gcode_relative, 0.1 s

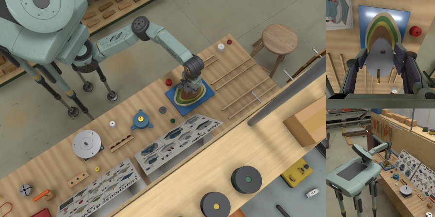R 796 89 168, 2 6 -100, -91 40 0, 58. Base. Camera 880 -466 1412, -12 29 -95, 91 41 1

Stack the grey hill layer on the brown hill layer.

G91 G1 X0.0 Y0.1 Z-13.8 A0.0 B0.0 C0.0 S47.9
